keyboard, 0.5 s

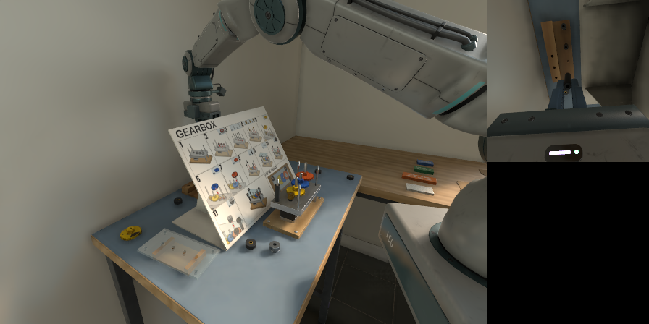R -128 201 696, 0 100 0, 82 0 -57, 12. Base. Camera 1231, -1 37 93, 100 1 0

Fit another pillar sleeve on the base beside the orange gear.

> d35 r108 w9 x12
